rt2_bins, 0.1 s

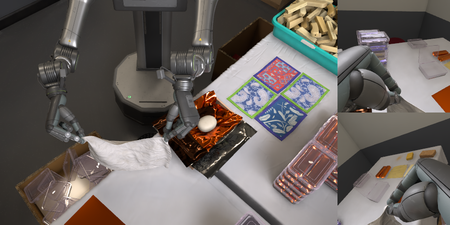R 896 -202 1006, 47 74 -48, 84 -54 -1, 0, tips 14 48 149, 20 60 149, 7 54 74, -12 51 67, -26 50 60. L 890 80 1008, 41 -49 -77, -78 -62 -2, 0, tips 13 -45 149, 20 -57 148, 7 -53 75, -12 -51 67, -26 -50 60. Camera 1337 61 1842, -55 2 -84, 1 100 2

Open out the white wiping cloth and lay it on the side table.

0 128 128 128 128 128 128 255 128 128 128 128 128 128 128 128 128 128 128 128 128 128 128 128 128 128 128 128 128 255 128 128 128 128 128 128 128 128 128 128 128 128 128 128 128
